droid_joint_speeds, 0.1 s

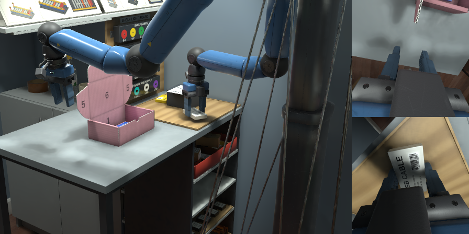R joints 3 -7 100 0 -93 -155, 394 -233 35, 1 0 -100, 47 88 0, 54. L joints 9 29 76 9 -107 -93, 596 263 170, -1 -16 -99, -100 -5 2, 41. Torso joints 838. Base. Camera -482 1263 627, 51 -79 -33, -84 -55 2

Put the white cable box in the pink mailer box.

[-0.39, 0.22, 0.29, 0.00, -0.52, 0.71, 0.45, 0.00, 0.01, -0.03, 0.00, 0.01, 0.00, 0.57, 0.000, 0.000, 0.000, 0.00]
